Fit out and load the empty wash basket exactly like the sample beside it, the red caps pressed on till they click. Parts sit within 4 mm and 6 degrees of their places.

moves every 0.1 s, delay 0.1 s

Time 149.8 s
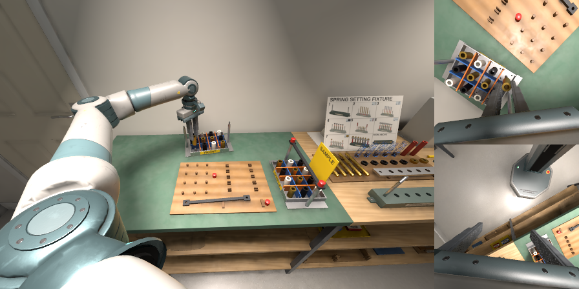C539 R610568269500600500420500560128e648516194 L466622420500600499437500423023e401558366 E537539

hold
hold
L500504499
L500509499
L500517499
L500522499
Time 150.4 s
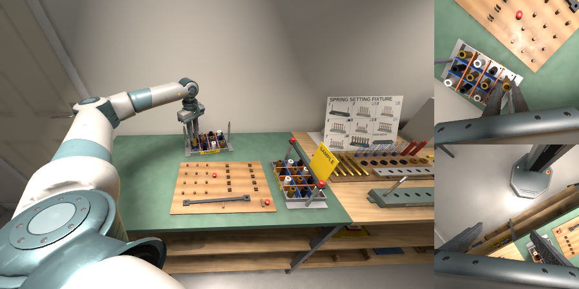C539 R610568269500600500420500560128e648516194 L466624421500600500437500423023e401558366 E537539

L500523498
L500520499
L500517499
L500516499
L500513499
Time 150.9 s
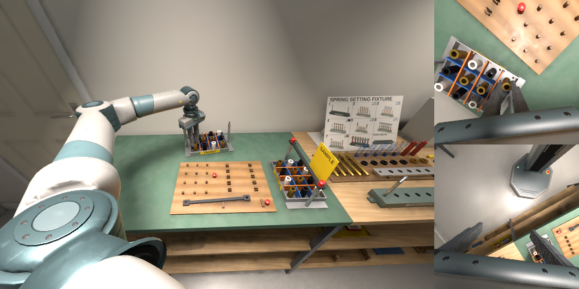C539 R610568269500600500420500560128e648516194 L467633421500600500437500423023e401561366 E537539

L500509498
L500505498
hold
hold
hold
L500499499
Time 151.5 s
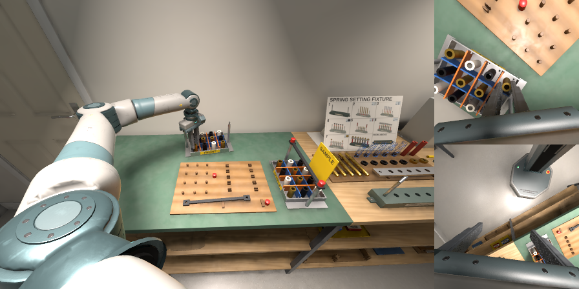C539 R610568269500600500420500560128e648516194 L467636421500600500437500423023e401563366 E537539

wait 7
L500498499500500500510
L500499499500500500509
hold
L500497498
L500494498
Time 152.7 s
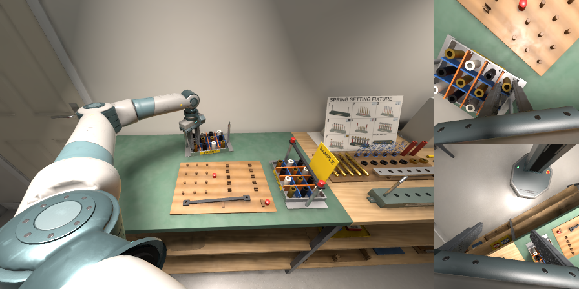C539 R610568269500600500420500560128e648516194 L467636421500600500437500423032e401563366 E537539

L501484497
L502473495500498500500
L508466484500494500500
L516465469500490500497
L524471456500486499500
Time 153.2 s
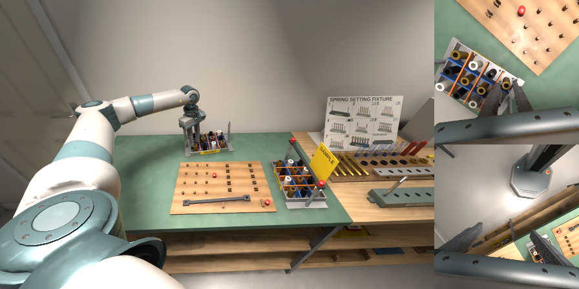C539 R610568269500600500420500560128e648516194 L467629419500600500438500421032e401561366 E537539

L529480447500484499500
L531490442500483499500
L533497440500483499500
L533503439499483499500
L533507439499483499500e514503507
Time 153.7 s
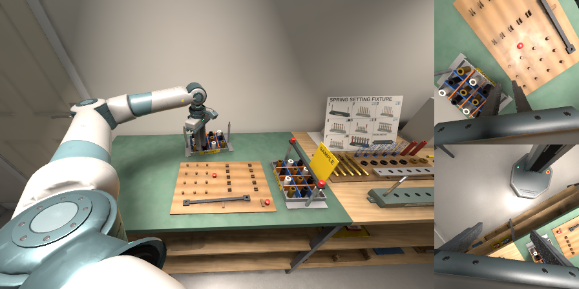C539 R610568269500600500420500560128e648516195 L479622400501600501457502410029e400559365 E537539

L533510439498483499500
L533512439499483499500
L533514440499483499500
L532515441499483499500
L532516441499483498500
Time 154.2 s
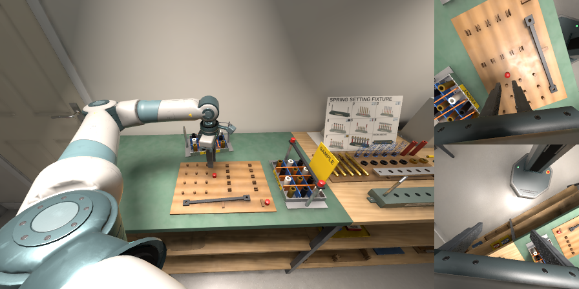C539 R610568269500600500420500560128e648516195 L494627373502600501482501402029e409563370 E537539

L532517441499483498500
L530517444499484498500
L527516449499487499500e540517510
L522514458499491499500
L516510469
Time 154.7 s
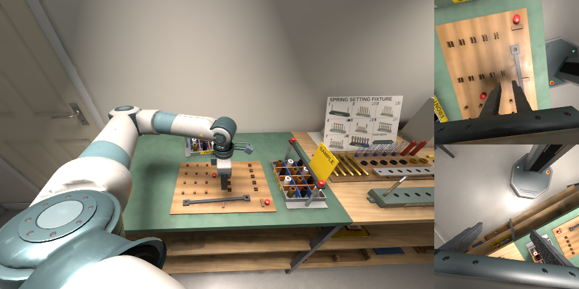C539 R610568269500600500420500560128e648516195 L505633353503600501502501400029e420569373 E537539

L509506481
L504502490
hold
hold
hold
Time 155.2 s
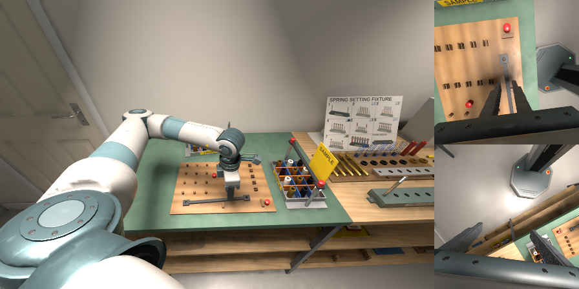C539 R610569269500600500420500560128e648516195 L509636345504600501506500400029e427572375 E537539

hold
hold
L499500500
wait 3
L499502499
L498506498
L498512498
L499517498500501499500
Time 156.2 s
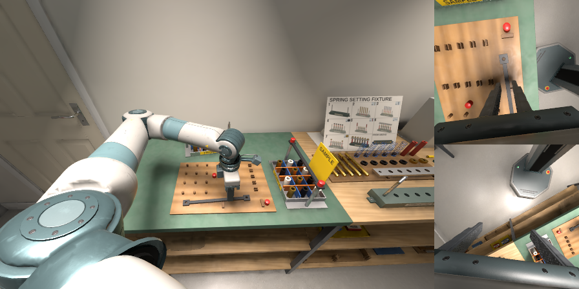C539 R610569269500600500420500560128e648516195 L509637345504600500506500400029e427573374 E537539

L499516499
L499513499
L499509499
L500505499
hold
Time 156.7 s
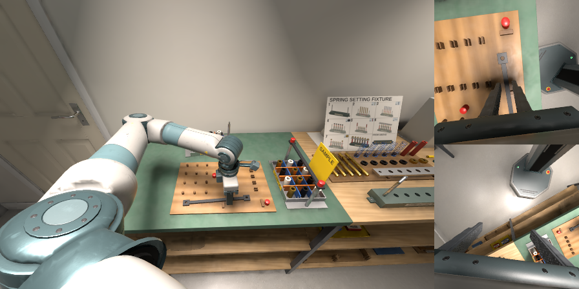C539 R610569269500600500420500560128e648516195 L509643344505600500506500400029e426576373 E537539

L500501499
hold
L499500499500500499471
hold
hold
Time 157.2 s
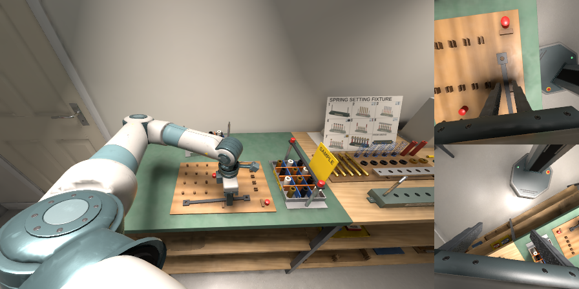C539 R610569269500600500420500560128e648516195 L509644344505600500506500400028e426577373 E537539

hold
L500497499
L500493499
L500484500
L499472501
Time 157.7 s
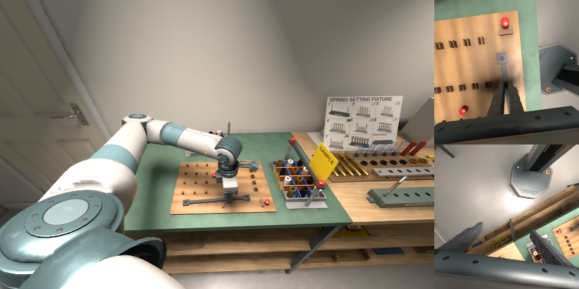C539 R610569269500600500420500560128e648516195 L509643344506600500506500400011e426576373 E537539

L499458504500499501500
L498446508e504470506
L497440515500498501500e501464505
L495439524500498501500
L494443535500498501500
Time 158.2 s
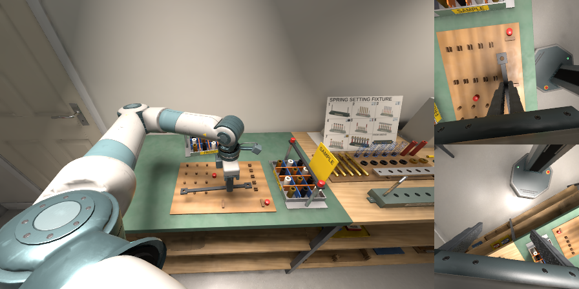C539 R610569269500600500420500560128e648516195 L508625348505600501507500400011e426567375 E537539

L493451544500498501500
L492459552500497502500
L491468558
L490477562500497501500
L490485565
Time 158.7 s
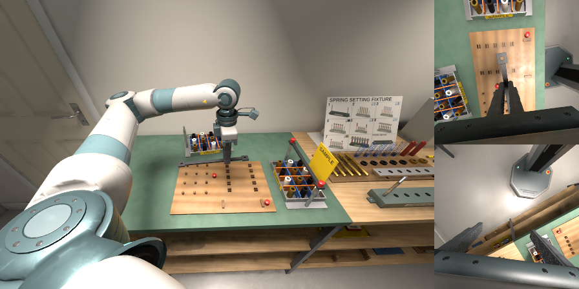C539 R610569269500600500420500560128e648516195 L506607367503600500510499401011e421557375 E537539

L490490566501497501500
L490495567
L490498568501497501500
L490499568501498501500
L489500568501498501500
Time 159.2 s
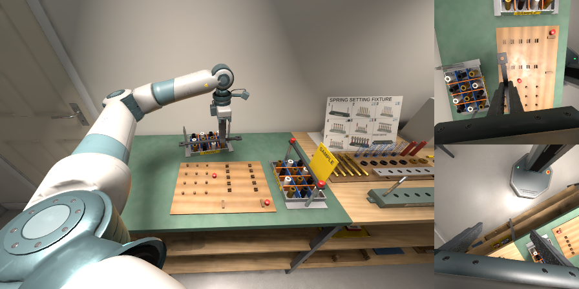C539 R610569269500600500420500560128e648516194 L502604395502600499514498401011e420556374 E537539

L489501567502498502500e519494506
L490502567502497502500
L490502568
L491503565501498501500
L491505560
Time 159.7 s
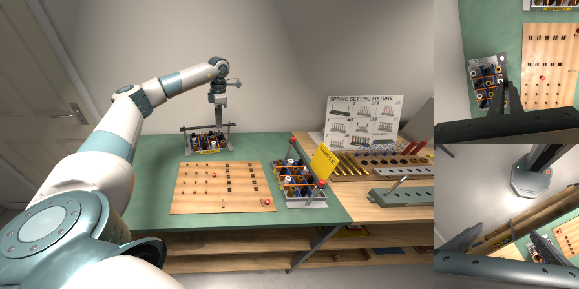C539 R610568269500600500420500560128e648516194 L498603422501600499517499401011e427553376 E537539

L492507548502499501500
L495508534
L497507521
hold
L499502503
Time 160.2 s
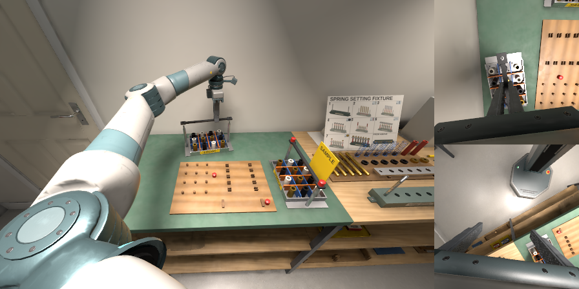C539 R610568269500600500420500560128e648516194 L496606439500600500518500402011e437552378 E537539

hold
hold
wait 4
L501498498
hold
hold
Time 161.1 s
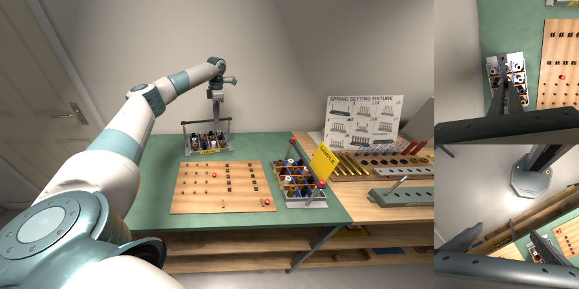C539 R610568269500600500420500560128e648516194 L496607440500600500518500402011e437552378 E537539

hold
hold
L499504498
L499510498
L498515498
L499517499
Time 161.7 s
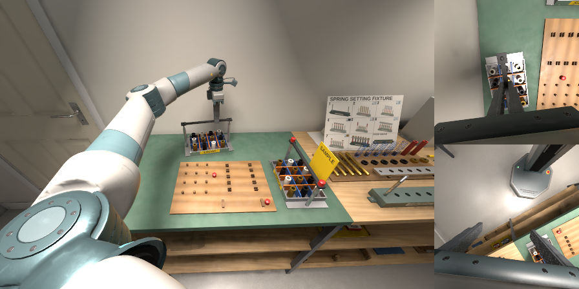C539 R610568269500600500420500560128e648516194 L496609439500600500518500402011e437553378 E537539

L499514499
L500511499
hold
L499503498
hold
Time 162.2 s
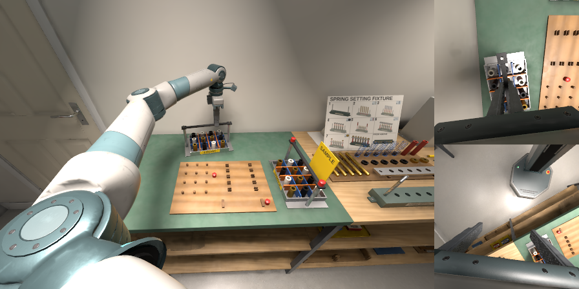C539 R610568269500600500420500560128e648516194 L496614439500600500518500402011e437556378 E537539

hold
hold
L499500499500500500513
L499499499
L500496499
L500490498
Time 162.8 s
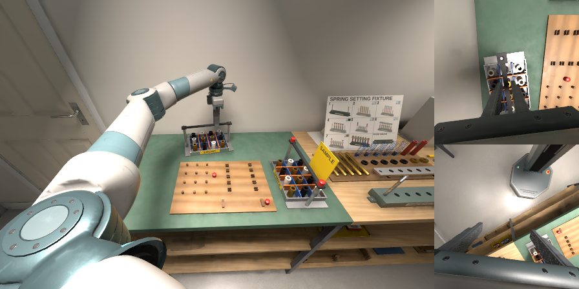C539 R610568269500600500420500560128e648516194 L496614439500600500518500402024e437556378 E537539

L500479496
L499470491500500500510
L499464478
L498465462
L497476448
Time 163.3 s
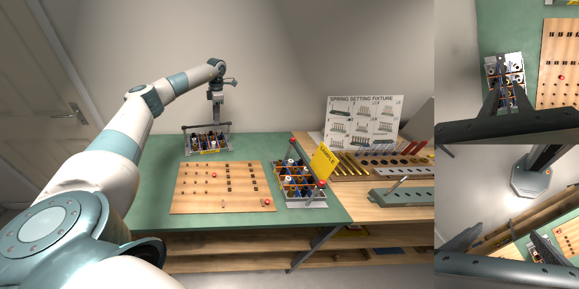C539 R610568269500600500420500560128e648516194 L496606437500600500518500402034e435552378 E537539

L497489439
L497504436
L497517437
L497528439
L497534441
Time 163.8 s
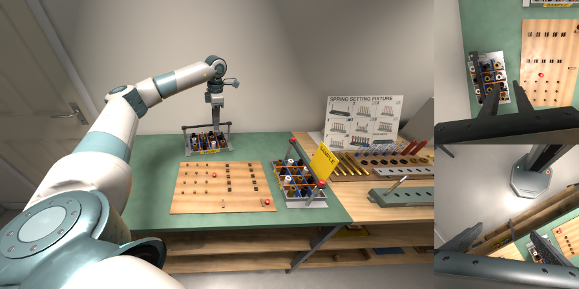C539 R610568269500600500420500560128e648516194 L495604412500600501518501402034e419554374 E537539

L497539443
L498542446
L498544448e485515493
L498545450
L498543454
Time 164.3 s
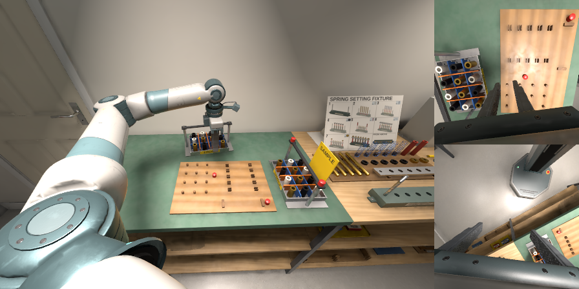C539 R610568269500600500420500560128e648516194 L494618393500600501518501402034e412560371 E537539

L498539459
L498529469
L499520478
L499511488
hold
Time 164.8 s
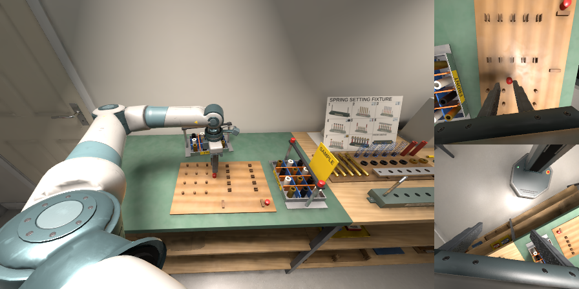C539 R610569269500600500420500560128e648516194 L493634378500600501518501402034e409566369 E537539

hold
hold
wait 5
L499502499
L499506499
L499513499
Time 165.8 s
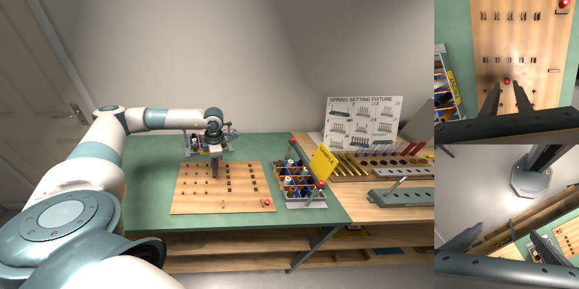C539 R610569269500600500420500560128e648516194 L493635376500600500518500402034e409567369 E537539

L500518499
L500518499
L500514499
L500509499
L500505499
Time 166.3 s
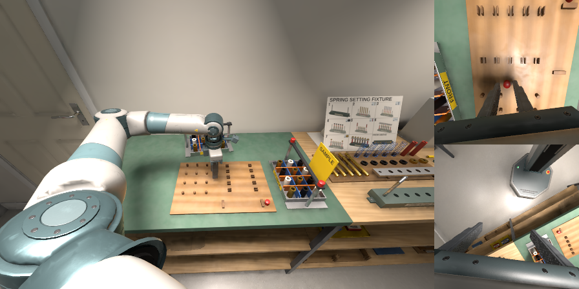C539 R610569269500600500420500560128e648516194 L493642376500600500518500402034e409569369 E537539

L500502499
hold
hold
L500500499500500500466
hold
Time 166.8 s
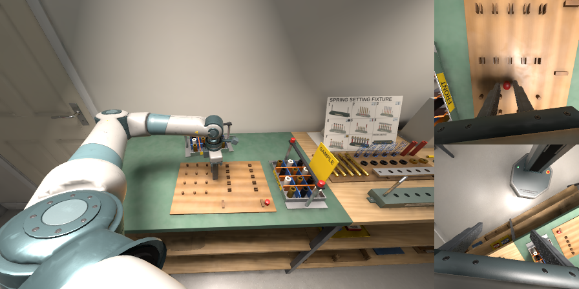C539 R610569269500600500420500560128e648516194 L493643376500600500518500402034e409570369 E537539

hold
hold
L499497499
L499493499
L499482499
L500468500
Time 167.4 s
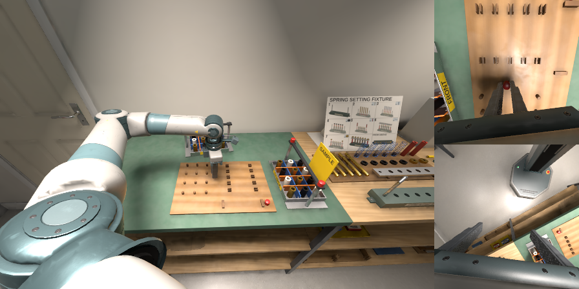C539 R610569269500600500420500560128e648516194 L493642376500600500518500402019e409570369 E537539

L500454501
L501441503e504476505
L502434507
L504430513
L506432520
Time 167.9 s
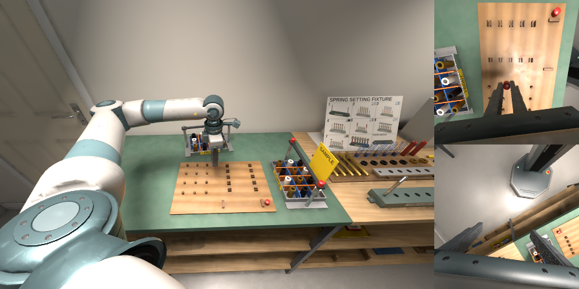C539 R610568269500600500420500560128e648516195 L494622378500600500518500402019e409562370 E537539

L509436529
L512443538
Re500500501 L514451547e530478511
L516462554e532475510
L518473561e537475510
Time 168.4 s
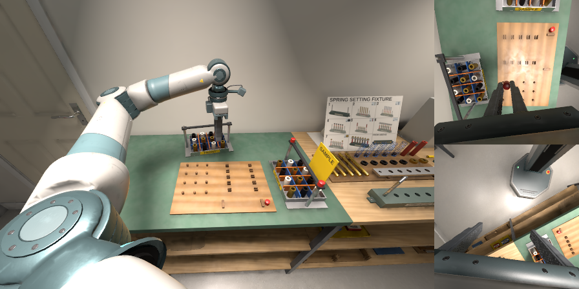C539 R610568269500600500420500560128e648516194 L498598393500600499518499402019e417553373 E537539

L519484565
L520492568
L520498569
L520501569
L519504566
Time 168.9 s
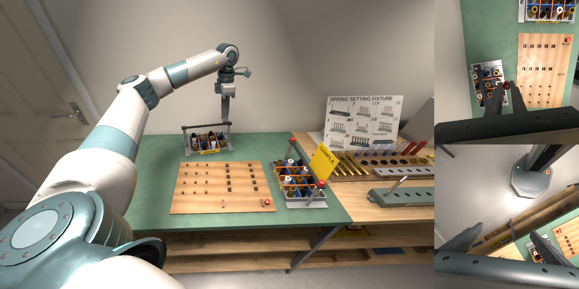C539 R610568269500600500420500560128e648516194 L507592419500600498518498402019e434545377 E537539

L518506562
L514508551
L510510537
L505509522
hold
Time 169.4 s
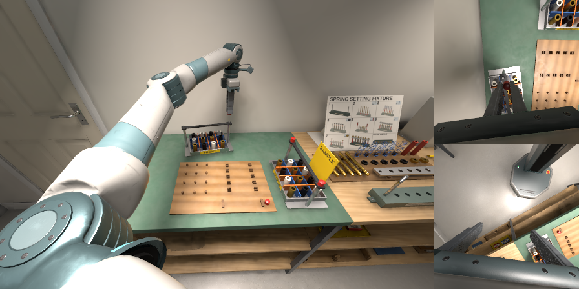C539 R610568269500600500420500560128e647516194 L513595442500600499518499402019e458543378 E537539

hold
hold
hold
hold
L500504499
L500509499
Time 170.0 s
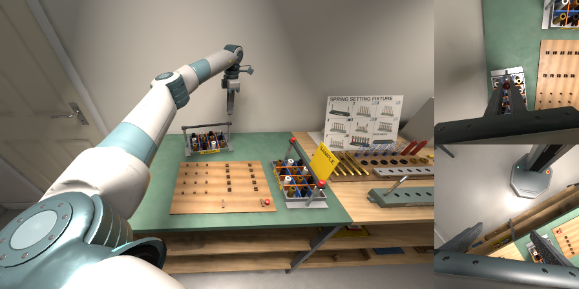C539 R610568269500600500420500560128e648516194 L513596443500600500518500402019e459543378 E537539

L499518499
L499524499
L499525499
L499521499
L499515498
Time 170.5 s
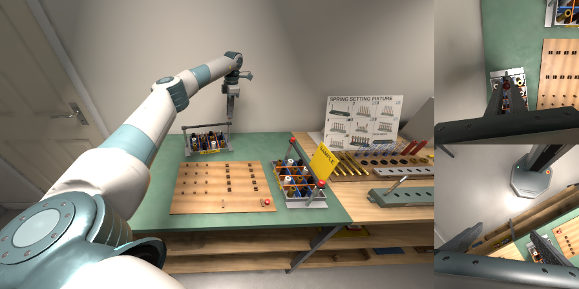C539 R610568269500600500420500560128e648516194 L513603443500600500518500402019e458547379 E537539

L499511498
hold
L499503499
hold
hold
